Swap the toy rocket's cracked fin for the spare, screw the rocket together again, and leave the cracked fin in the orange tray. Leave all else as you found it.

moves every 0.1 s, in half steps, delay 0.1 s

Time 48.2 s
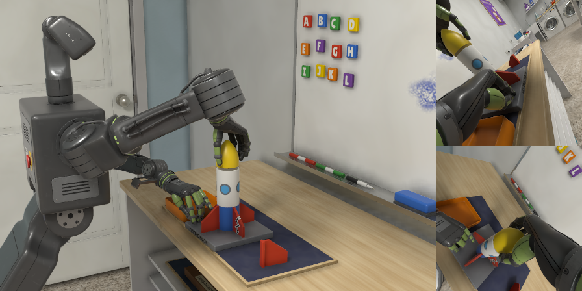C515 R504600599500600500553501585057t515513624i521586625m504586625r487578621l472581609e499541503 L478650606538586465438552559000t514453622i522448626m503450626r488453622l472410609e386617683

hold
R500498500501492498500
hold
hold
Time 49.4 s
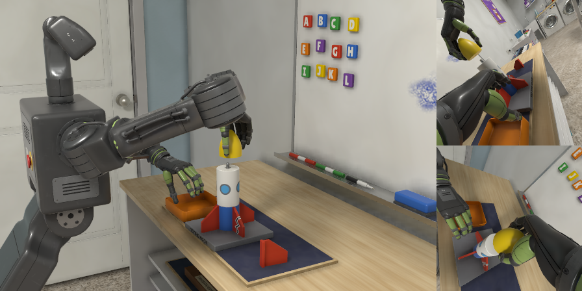C515 R508592598500600500533500595057t516513625i521586625m504585625r487578621l472581609e499542499 L470631613533589469434546560081t515501625i521406627m504405626r485405623l473409609e381607690

R580556458500534500500 L501386496516486524500
R584568457500536500500 L507384492518486524500i500499500
R582566456500536500500 L514388490518486524500l499495498
R580564458498536499500 L538408478518486524500
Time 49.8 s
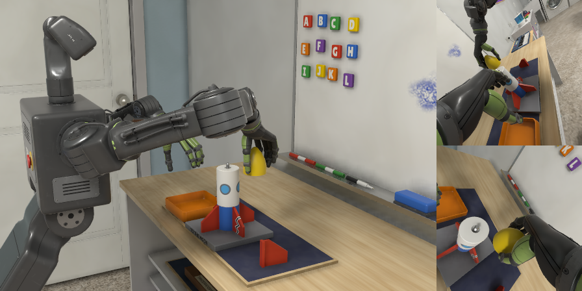C515 R526604590500600500556500583057t516513625i521586625m504585625r487578621l472581609e499547495 L470607614520596483422526557087t515504624i521402625m504402625r487402621l473406607e395596692

R578562457499538498500e506522500 L565434466516486522500
R580564458501536498500e508522502 L586464457514490517500
R577566459500534500500 L596486454509492513500
R562578467500530500500 L595498456507494511500
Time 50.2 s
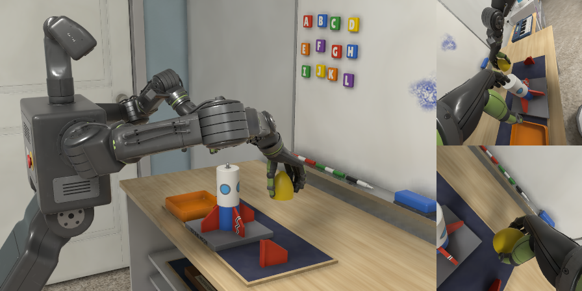C515 R544619580499600500576500565057t516513625i521586625m504585625r487578621l472581609e500552494 L485595607506600495415508552087t515504624i521402626m504402625r487402621l472402606e424583683

R544592478501522498500 L588502460508494507500
R522596490501512498500 L565508472505496504500
R503594497t500515498 L541514483504496501500
R495578503 L516510495
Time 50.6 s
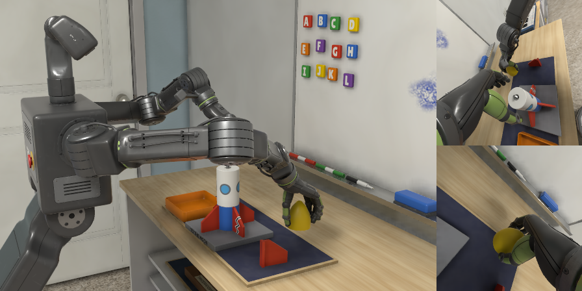C515 R553639576499600500584501554057t516513625i521586625m504585625r487578621l472581609e503561497 L502597599500600500413500549087t515504624i521402626m504402625r487402621l472402606e440578669

R495554503 L502502501
R495524503 L497498503498500499500
R496506501
hold
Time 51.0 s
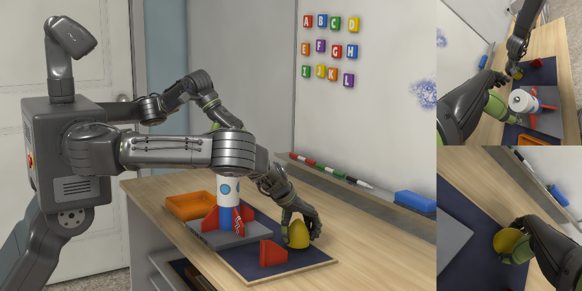C515 R552649576500600500584500554057t516513625i521586625m504585625r487578621l472581609e505568499 L504598599500600500412500548087t515504624i521402626m504402625r487402621l472402606e441578668

R498496499
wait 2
R497494503 L497498503
hold
L495498503
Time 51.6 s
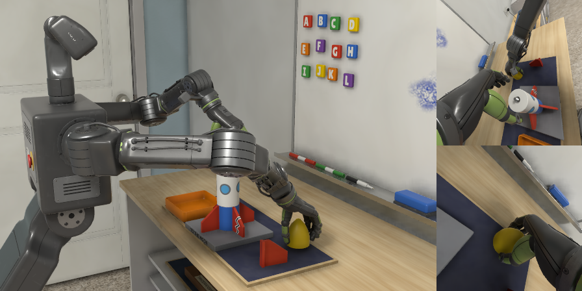C515 R552649576500600500584500554057t516513625i521586625m504585625r487578621l472581609e505568499 L504598599500600500412500548087t515504624i521402626m504402625r487402621l472402606e441578668

R498496501
hold
hold
R498500501 L499518504t500495500i500504500m500505500r500506500l500504502
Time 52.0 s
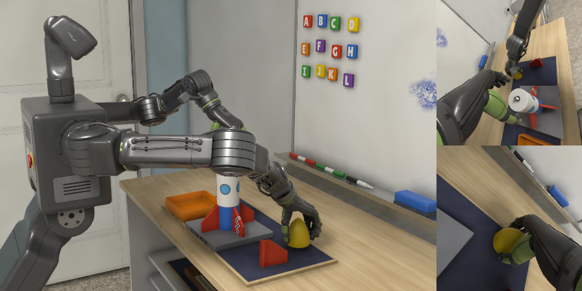C515 R552649576500600500584500554057t516513625i521586625m504585625r487578621l472581609e505568499 L504598599500600500412500548087t515504624i521402626m504402625r487402621l472402606e441579668

R498504501 L500540506e491518508
R496508501499500498500 L500556506t500495500i500504500m500505500r500506500l500504502
R496506501 L497558503t500496500i500504500m500504500r500503500l500503501
R496506501 L496552501t500499500i500501500m501500500
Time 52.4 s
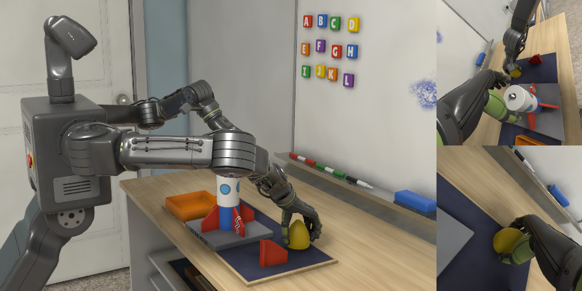C515 R552651576501600500584500554057t516513625i521586625m504585625r487578621l472581609e505569500 L504607600500600500412500548077t515499624i521407626m504407625r487408621l472406607e440582669

R498506499t499515498 L498538501t500495500i500502500m500501500
L498520501t500499500i500502500m500502500
Lt500495500m500502500
Lt500501500
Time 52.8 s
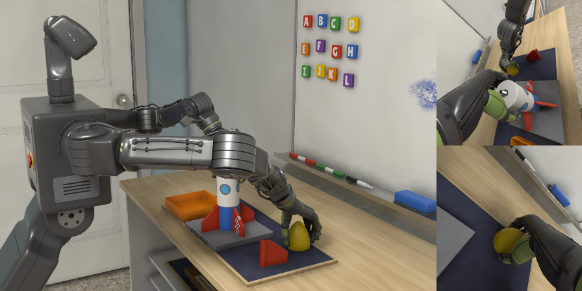C515 R552651576501600500584499554057t515513625i521586625m504586625r487578621l472581609e505569500 L504614600500600500412500548071t515496624i521409626m504409625r487409621l472408608e438587670

Ll501501501
Rt501511499i500493500m500496499 Lt500495500i500504500m500505500r500506500l500507501
Rt500504500i500498500m500499500 Lt500495500l500508501
Rt500499500i500501500m500501500r500501500l500501500 L498496501500502500500i500504500m500505500r500506500l500504500
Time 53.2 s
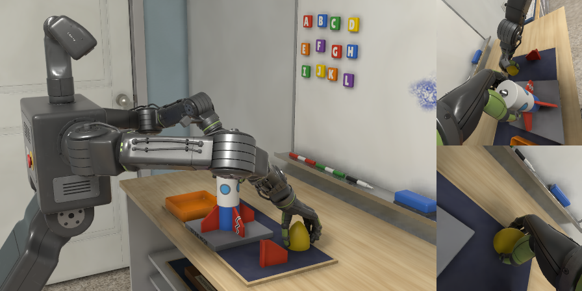C515 R553651576501600500584499554058t514513624i521586625m504586625r487578621l472581609e505569500 L504614600500600500412500548066t515493624i521412626m504412625r487412621l473413610e438587670

Rt500497500i500503500m500503500r500504500l500504500 Lt500496500i500504500m500505500r500505500l500500499
Rt500495500i500505500m500505500r500506500l500505500 L498498501501500498500t500501500i500499500m500505500r500505500l500502499
Rt501489500i500507500m500507500r500512500l500510499 Li500499500m500505500r500505500l500505500
Rt501492500i500503500m500503500 L496498501500500500500t500496500i500501500m500499500r500502500l500503500
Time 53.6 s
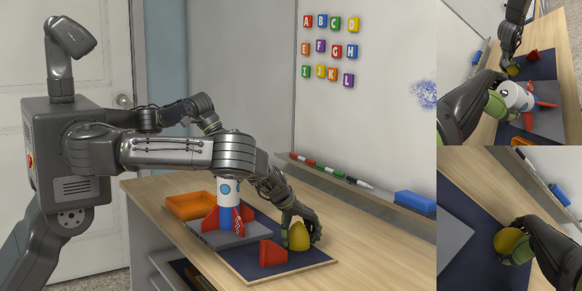C515 R552652576501600500584500554066t514509625i521591625m503590625r487583621l472586609e505570500 L504614600500600500413500549062t515492624i521414626m504417625r487419621l473417609e438587670

Ri500499500m501500500 Lt500488500i500505500m500500499
Lt500483499i500508500m500502500
Lm500504500
R498498501500502500500 Li499509500m500506500r500501500l500501500
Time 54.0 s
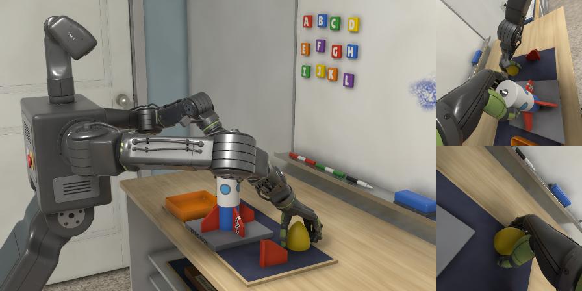C515 R552652576501600500584500554073t515503625i521591625m504591625r487591621l472593608e505570500 L504614600500600500413500549059t515489625i521414626m504416625r487420621l472418609e438587670

Lm500507499
L498494499
L498472499
R498492501 L498446501
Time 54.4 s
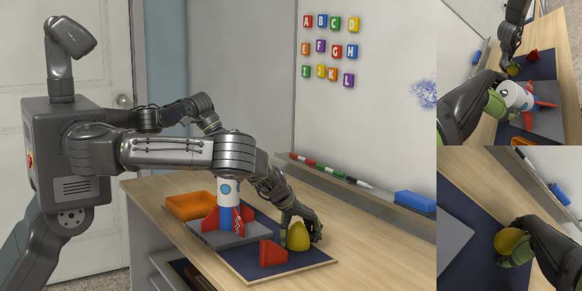C515 R552652576501600500585500553073t515503625i521591625m504591625r487591621l472593608e505570500 L504613600500600500413500549059t515489625i521414626m504416625r487421621l472419609e438587670

R496472501e499480502 L496428501
R496450499 L496420501
R498434499 L496418501
R498428501500498500500 L496418499
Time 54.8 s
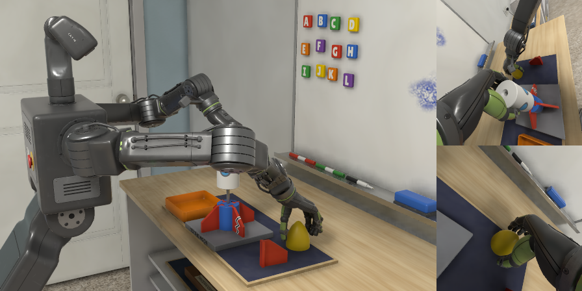C515 R552645576501600500585500553073t515503625i521591625m504591625r487591621l472593608e504566499 L504598600500600500413500549059t515489625i521415626m504417625r487421621l472419609e440580669

R491428503 L496418499
R477432508 L496422507
R444448518501500498500 L490434533
R410466529501500496500 L483450564
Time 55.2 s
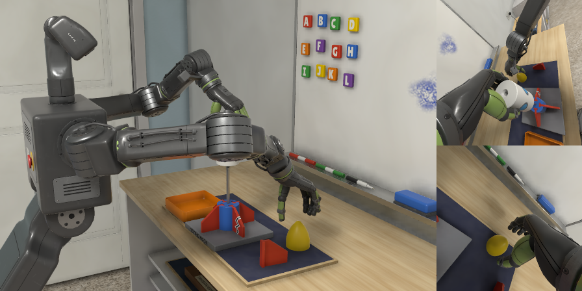C515 R549631577501600500584499554073t515503625i521591625m504591625r487591621l472593608e503559496 L504582601500600500413500549059t515489625i521415626m504417625r487421621l472419609e442570667

R391476534504500495500 L477466595e456490549
R389476535e500482513 L475476616
R394478532503500497500 L473482621
R403478529 L473484621
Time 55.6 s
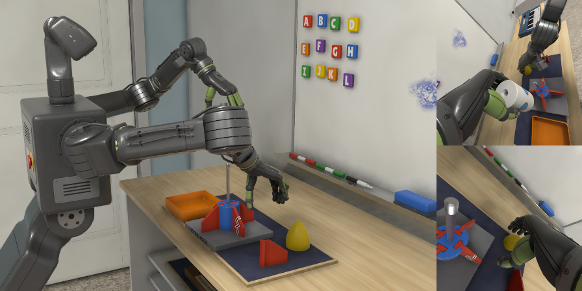C515 R527625584504600502584495554073t515503625i521591625m504591625r487591621l472593608e502556496 L500575622500600500413500549059t515489625i521415626m504417625r487421621l472419609e434567676

R423486520501500498500 L474484620
R443488514501500498500 L474482618500498500500
R469492507 L472482617
L472482617
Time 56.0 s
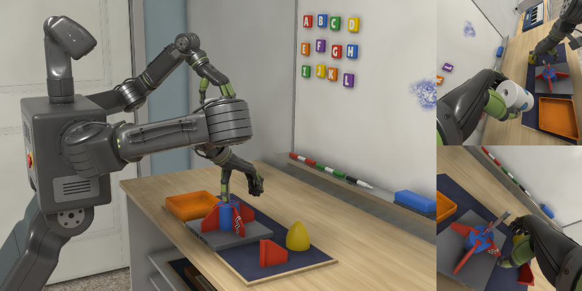C515 R512623589506600503584493553073t515503625i521591625m504591625r487591621l472593608e503553501 L494572649500600500412500548059t515489625i521415626m504417625r487421621l472419609e421569685

L476482614
L478484606
L481486584
L484490560
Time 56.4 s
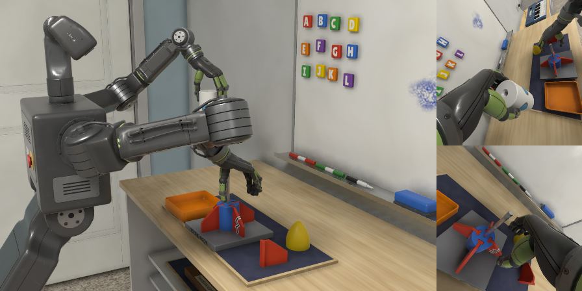C515 R512623589506600503584493553073t515503625i521591625m504591625r487591621l472593608e503553502 L490569673500600500412500548059t515489625i521415626m504417625r487421621l472419609e413568690

L491492529
hold
L499496498500500500500
hold
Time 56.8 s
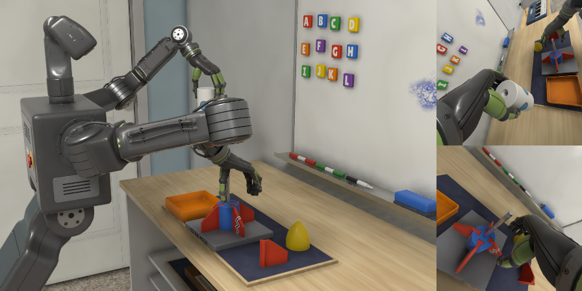C515 R512623589506600503584493553073t515503625i521591625m504591625r487591621l472593608e503553502 L488568679500600500412500548059t515489625i521415626m504417625r487421621l472419609e411567691

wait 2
R499500498 L499498496
L500498494
R497500497
L499496496
